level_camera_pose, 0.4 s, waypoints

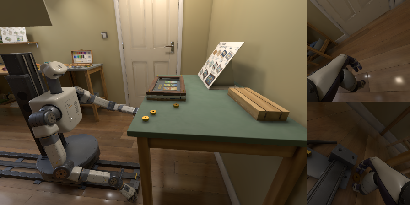R -203 1061 666, 0 100 0, 97 0 -24, 36, tips 15 21 125, 24 72 126, 6 73 125, -10 40 66, -21 39 59. L -177 788 1258, 0 100 0, 20 0 -98, 33, tips 15 -22 124, 24 -71 126, 6 -71 125, -10 -41 66, -21 -39 60. Base. Camera 1078, -1 40 92, 100 3 0
R449765416500600500597500476036t500500500i500500500m500500500r500500500l500500500 L456697564500600500520500402033t500500500i500500500m500500500r500500500l500500500 B500500500

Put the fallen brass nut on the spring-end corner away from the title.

R449766417500600500597500476026t500505500i500494500m500495500r500500499
